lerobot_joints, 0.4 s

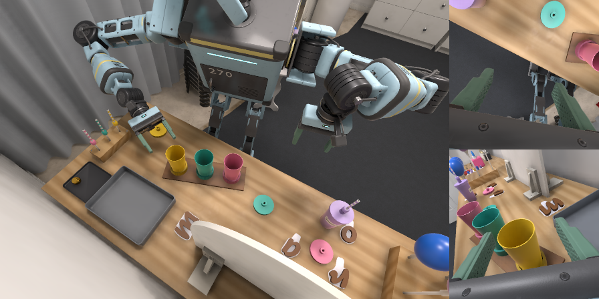R joints 72 77 -73 134 -149 5 -140, 435 -167 154, 55 79 -28, 80 -59 -8, 82. L joints 136 65 -84 122 110 -106 60, 388 300 292, 0 1 -100, 0 -100 -1, 80. Torso joints 416. Base. Camera 814 147 814, -53 -12 -84, -28 96 4
{"right_j1.pos": 72.3, "right_j2.pos": 77.2, "right_j3.pos": -73.0, "right_j4.pos": 134.4, "right_j5.pos": -148.5, "right_j6.pos": 5.5, "right_j7.pos": -140.2, "right_grip.pos": 74, "left_j1.pos": 135.6, "left_j2.pos": 64.7, "left_j3.pos": -84.2, "left_j4.pos": 121.8, "left_j5.pos": 110.3, "left_j6.pos": -105.6, "left_j7.pos": 60.2, "left_grip.pos": 73, "t1.pos": 415.9, "forward.pos": 0.0, "left.pos": 0.0, "turn_left.pos": 0.0}

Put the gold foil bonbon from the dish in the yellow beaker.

{"right_j1.pos": 92.6, "right_j2.pos": 82.8, "right_j3.pos": -83.7, "right_j4.pos": 133.5, "right_j5.pos": -118.1, "right_j6.pos": 17.9, "right_j7.pos": -150.4, "right_grip.pos": 33, "left_j1.pos": 135.6, "left_j2.pos": 64.7, "left_j3.pos": -84.2, "left_j4.pos": 121.8, "left_j5.pos": 110.3, "left_j6.pos": -105.7, "left_j7.pos": 60.3, "left_grip.pos": 73, "t1.pos": 415.4, "forward.pos": 0.1, "left.pos": 0.0, "turn_left.pos": 0.0}
